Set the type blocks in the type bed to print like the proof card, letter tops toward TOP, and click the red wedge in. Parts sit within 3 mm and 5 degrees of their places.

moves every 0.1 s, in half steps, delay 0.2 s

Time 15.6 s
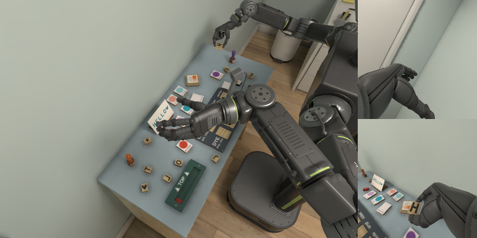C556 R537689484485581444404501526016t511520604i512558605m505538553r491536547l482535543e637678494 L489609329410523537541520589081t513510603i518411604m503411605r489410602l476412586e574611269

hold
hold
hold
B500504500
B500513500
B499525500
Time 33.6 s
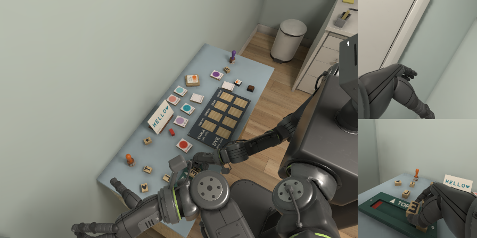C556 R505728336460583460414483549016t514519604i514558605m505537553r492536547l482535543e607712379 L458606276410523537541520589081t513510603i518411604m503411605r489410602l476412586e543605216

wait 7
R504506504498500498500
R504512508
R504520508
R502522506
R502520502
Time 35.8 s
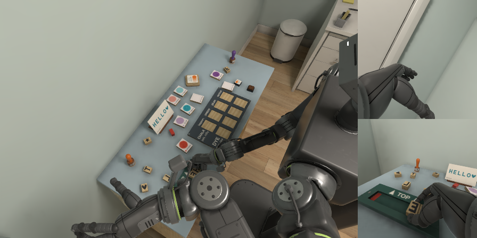C556 R505735337471584453413498550016t514519604i514558605m505537553r492536547l482535543e606711380 L458607276410523537541520589081t513510603i518411604m503411605r489410602l476412586e543605216

hold
hold
R502500500t501509498i501490498
R502502500t499500500i500499500
R502500500t500499500i500501500
Rt500499500i500502500
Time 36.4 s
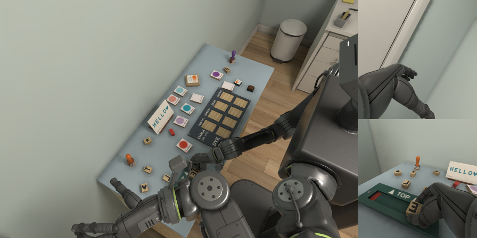C556 R505735337474584452413501549016t514519604i514559605m505537553r492536547l482535543e604711381 L458606276410523537541520589081t513510603i518411604m503411605r489410602l476412586e543605216

R502498502t500499500i500502500
R502494502t500498500i500503500
R502482502t500493500i500508500m500499504r500499503l500498502
R504466502500496500500t499494500i499506500m500499506l500499502
R512450510500486500500m500499506r500498506l501499504
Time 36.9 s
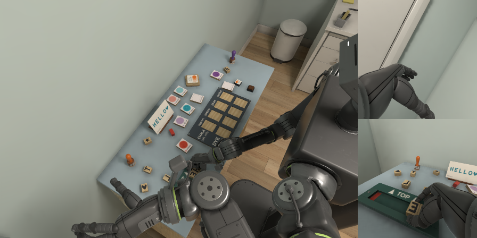C556 R505735337474584452413501549022t514516604i514563605m505537553r492536547l482535543e604711381 L458606276410523537541520589081t513510603i518411604m503411605r489410602l476412586e543605216

R518440520500470500500m500500505r500500503l500500503
R529446531500454500500r500501503
R535456539498440500500m500501502r500500502l500500501
R541470543498430500500r500499503l501499503
R543478547498426500500m500500501
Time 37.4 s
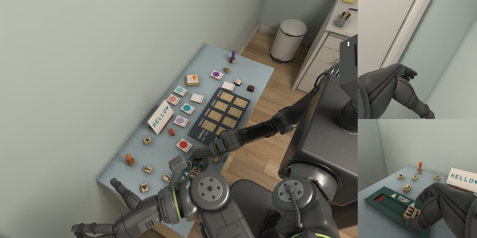C556 R507726339480584449407501538029t513511604i513568605m505536561r492535552l481534547e602710388 L458606276410523537541520589081t513510603i518411604m503411605r489410602l476412586e543605216

R543484547498426502500
R543488547498426500500
R543494545496426500500
R543498547498426500500
R543504545498426500500
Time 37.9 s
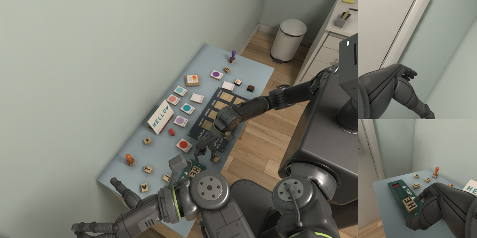C556 R517722348507584446401500488029t513510604i513568605m505536562r492534555l482533550e600700413 L458606276410523537541520589081t513510603i518411604m503411605r489410602l476412586e543605216

R543508545498428500500
R539516539496432498500
R535522533496442498500
R524526524498458500500
R518528516500472500500
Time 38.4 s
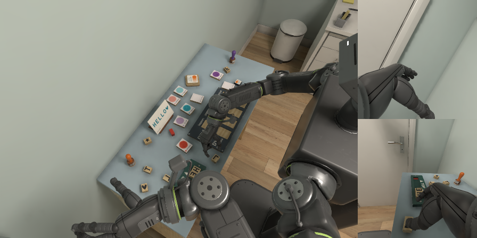C556 R526723357533583456420500440029t513510604i513568605m505536562r492534555l482533550e596691423 L458606276410523537541520589081t513510603i518411604m503411605r489410602l476412586e543605216

R510522510
R506514504
hold
R504502500500498500500
hold
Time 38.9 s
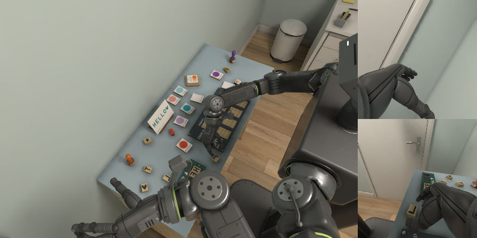C556 R529728361542583463434500425029t513510604i513568605m505536562r492534555l482533550e594691423 L458606276410523537541520589081t513510603i518411604m503411605r489410602l476412586e543605216

hold
hold
R500506494
R500516488502498502500
R498530478502496504500
R497538474504494504500
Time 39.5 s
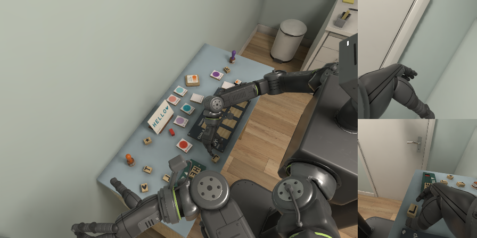C556 R530729361542583463434500425029t513510604i513568605m505536562r492534555l482533550e594691423 L458606276410523537541520589081t513510603i518411604m503411605r489410602l476412586e543605216

R498538480
R500532486502496502500
R500522494
R502512498
R502504500500500502500
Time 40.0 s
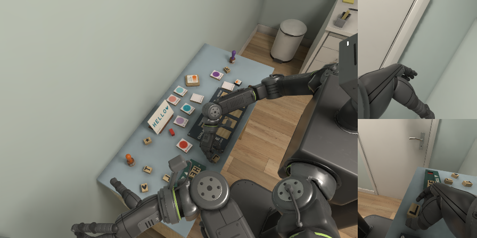C556 R529736356542584466437500422029t513510604i513568605m505536562r492534555l482533550e592693419 L458606276410523537541520589081t513510603i518411604m503411605r489410602l476412586e543605216

hold
hold
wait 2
Rt500506500i500494500
Rt500511500i500490500
Rt500506500i500495500
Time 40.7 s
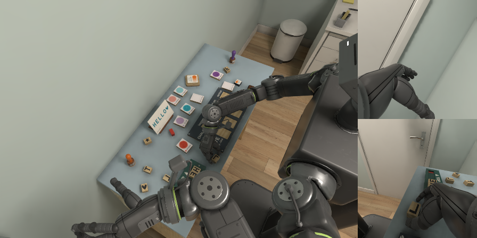C556 R528737356541585466437500422029t513510604i513568605m505536562r492534555l482533550e592694418 L458606276410523537541520589081t513510603i518411604m503411605r489410602l476412586e543605216

Rt499500500
Rt500502499i500495499
Rt500510498i501488497m500500498r500500498l500500498
Rt501518496i502482495m500500497
Rt502519495i503482495r500500497l501500498
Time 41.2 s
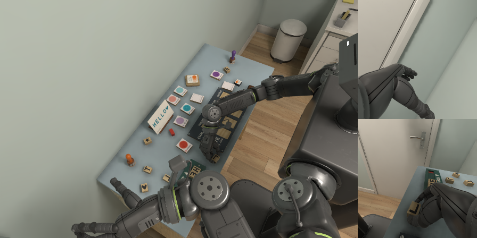C556 R529737356541585466437500422019t512517604i513560605m505536562r492534555l482533550e592694418 L458606276410523537541520589081t513510603i518411604m503411605r489410602l476412586e543605216

R502492500t502519495i503482495m500500497l501500498
R502476500500502500500t502519495r500500498
R498456496500510502500m500500497r500500498l500500498
R490436488498522502500r500500498l500500498
R480434478496538504500
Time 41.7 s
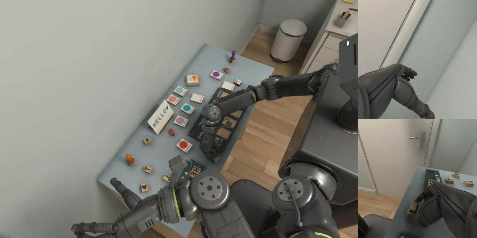C556 R528736356541585466437500422016t512519604i514558605m505537558r492534552l483533547e592693418 L458606276410523537541520589081t513510603i518411604m503411605r489410602l476412586e543605216

R469442469496554506500m500500498r500500498l500500498
R463456463494566506500
R461468457494572508500
R459478455494574508500t503519495m500501498r499501498l500501499
R459486453496574510500
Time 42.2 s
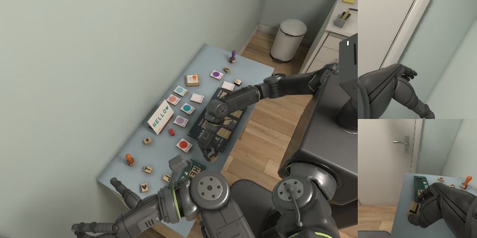C556 R523725351528585456418497443016t512519604i514558605m505537555r492534549l482533544e595694420 L458606276410523537541520589081t513510603i518411604m503411605r489410602l476412586e543605216

R457490451496576512500
R457494451498576512500
R459498451498578512500
R459504453500578512500
R461512453502574510500
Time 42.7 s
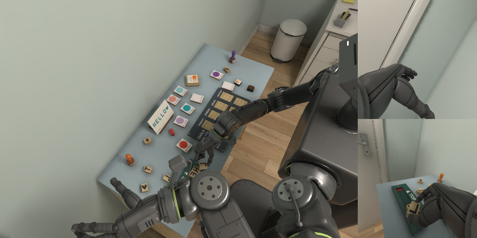C556 R513722341496584447401491492016t513519604i514558605m505538553r491535547l482534543e600703406 L458606276410523537541520589081t513510603i518411604m503411605r489410602l476412586e543605216

R465518457504566510500
R473524465504552508500e516510378
R484530476504538506500e508502422
R492528486502522504500e499500464
Re494500492
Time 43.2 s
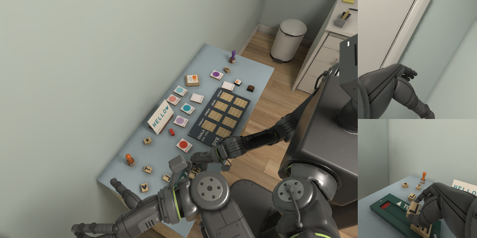C556 R503724332466583456410484540016t513519604i514558605m505538553r491535547l482534543e605711376 L458606276410523537541520589081t513510603i518411604m503411605r489410602l476412586e543605216

R500508498500504500500
R500502498500502500500
hold
hold
hold
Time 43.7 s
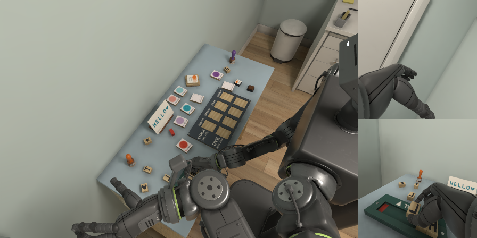C556 R502728331461583461414483548016t513519604i514558605m505538553r491535547l482534543e605711372 L458606276410523537541520589081t513510603i518411604m503411605r489410602l476412586e543605216

hold
R504506502500502500500
R504514504500502498500
R504520502
R504520502
R504520500e500500504
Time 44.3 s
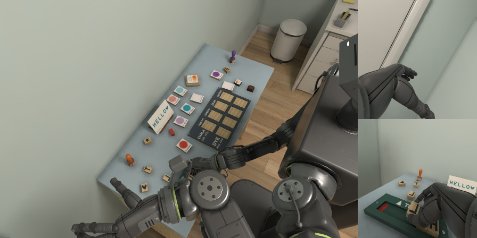C556 R502729331461583461415483549016t513519604i514558605m505538553r491535547l482534543e605711371 L458606276410523537541520589081t513510603i518411604m503411605r489410602l476412586e543605216

R504518502
R506512500
R506508500498500498500
R506506500496500492500
R502506504490500484500
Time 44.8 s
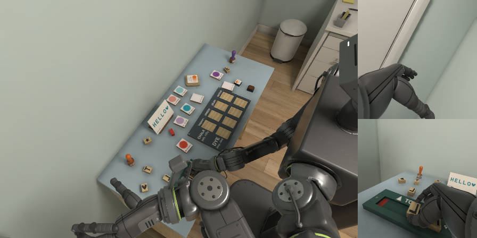C556 R502733331461584461415483549016t513519604i514558605m505538553r491535547l482534543e605711372 L458606276410523537541520589081t513510603i518411604m503411605r489410602l476412586e543605216

R498508506488500478500e470494517
R498508508486500476500e461492529
R498504506490500482500e467494527
hold
hold
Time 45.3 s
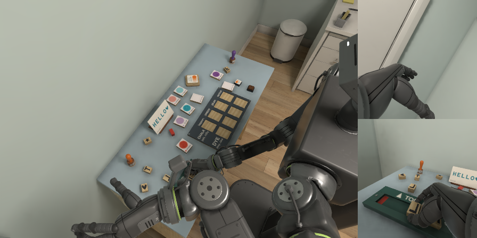C556 R502735331470584456414496550016t514520604i514559605m505538553r491535547l482534543e602711374 L458606276410523537541520589081t513510603i518411604m503411605r489410602l476412586e543605216

R502498502500500498500
hold
hold
hold
R502500500t501509498i500490498r500501500
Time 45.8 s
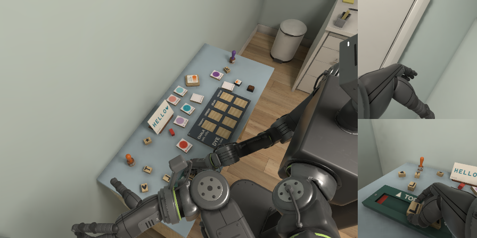C556 R502735331474585454414501550016t514520604i514559605m505538553r491535547l482534543e600710376 L458606276410523537541520589081t513510603i518411604m503411605r489410602l476412586e543605216

Rt500501500i500499500r500500499
Rt500499500i500501500r500499500
Rt500499500i501502500r500499500
R502498502t500498500i500502500
R502494502t500498500i500502500r500501500
R502480502t500493500i500507500m500499504r500500502l500499503
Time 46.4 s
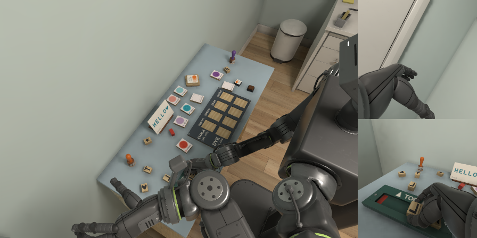C556 R502735331474585454414501550019t514518604i514561606m505538553r491534547l482534543e600710376 L458606276410523537541520589081t513510603i518411604m503411605r489410602l476412586e543605216

R498462502i499506500m500499506r500499505e486496504
R474442505500496502500t499496500m500499506r500499504e453486527
R446434507498492504500m500500505l500500504e417470548
R414452514496486504500r500500502e393456560
R400480516496484502500m500500502e391446560
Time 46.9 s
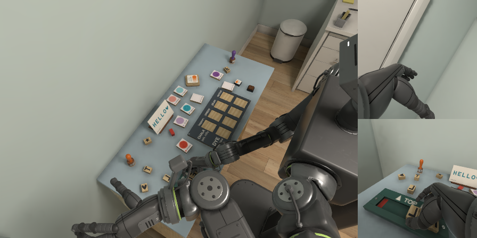C556 R501730332474585454413501550029t513511604i513567606m505536558r492534551l482533546e597710377 L458606276410523537541520589081t513510603i518411604m503411605r489410602l476412586e543605216

R416508516496488502500r500500502e417454544
R446524511496492502500m500500501r500500502l501500501
R476522506
R492514502e488490510
Re488490514
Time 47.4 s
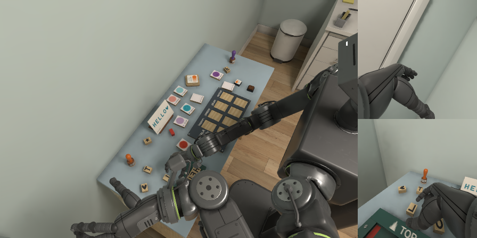C556 R484727334477583450409500542029t513511604i513568606m505536562r492534554l482533550e579701387 L457607276410523537541520589081t513510603i518411604m503411605r489410602l476412586e543605216

R502502502
hold
R502500502
hold
hold
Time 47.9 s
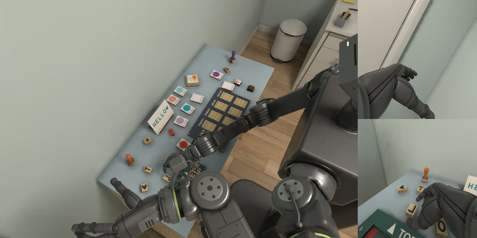C556 R482729334477583449409500542029t513511604i513568606m505536562r492534555l482533550e577700390 L458606276410523537541520589081t513510603i518411604m503411605r489410602l476412586e543605216

hold
hold
R496506500500502500500e490494502
R490514498498504502500e486490498
R482528496498508502500e480488494
